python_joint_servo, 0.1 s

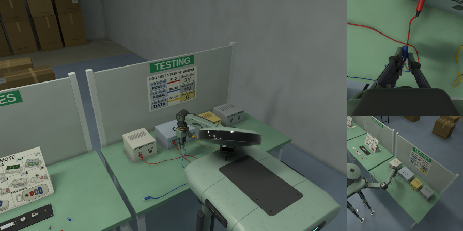R joints 62 106 -84 87 106 -97 13, 752 -157 903, 0 1 -100, 24 -97 -1, 12. Torso joints 574. Base. Camera -446 599 1966, 75 -43 -50, -51 -86 -2
arm.servo_j([1.083, 1.850, -1.460, 1.516, 1.853, -1.688, 0.220])
arm.gripper.move(0.012)
torso.move(0.574)
base.move(0.000, 0.000, 0.000)

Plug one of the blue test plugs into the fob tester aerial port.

arm.servo_j([1.059, 1.831, -1.508, 1.332, 1.808, -1.679, 0.206])
arm.gripper.move(0.000)
